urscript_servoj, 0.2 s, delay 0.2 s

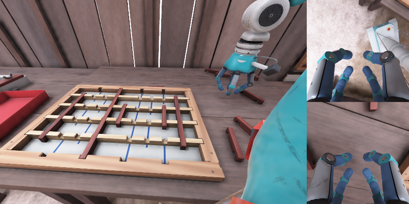R joints 22 114 -66 131 79 -43 19, 209 -502 64, -2 -2 -100, 97 26 -2, 31, tips 0 -23 123, 22 0 123, 0 22 123, -22 0 123. L joints 81 79 -73 120 -80 85 -7, 388 303 226, -1 0 -100, 41 -91 0, 31, tips 0 22 123, 22 0 123, 0 -22 123, -22 0 123. Torso joints 491. Base. Head -43 38. Camera 139 -59 278, 58 -54 -61, -68 -73 0
servoj([0.3790, 1.9865, -1.1563, 2.2846, 1.3734, -0.7551, 0.3378]) # right
rq_move(191) # right
set_thumb([0.000, -0.023, 0.123]) # right
set_index([0.022, 0.000, 0.123]) # right
set_middle([0.000, 0.022, 0.123]) # right
set_ring([-0.022, 0.000, 0.123]) # right
servoj([1.4059, 1.3749, -1.2695, 2.0979, -1.4037, 1.4868, -0.1302]) # left
rq_move(192) # left
set_thumb([0.000, 0.022, 0.123]) # left
set_index([0.022, 0.000, 0.123]) # left
set_middle([0.000, -0.022, 0.123]) # left
set_ring([-0.022, 0.000, 0.123]) # left
set_torso([0.491])
set_base([0.000, 0.000, 0.0000])
set_head([-0.7522, 0.6582])

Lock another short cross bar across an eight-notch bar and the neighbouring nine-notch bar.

servoj([0.2807, 2.1134, -1.3350, 2.0837, 1.7110, -0.4593, -0.2784]) # right
set_thumb([0.000, 0.023, 0.123]) # left
set_index([0.023, 0.000, 0.123]) # left
set_base([0.000, 0.000, 0.0002])
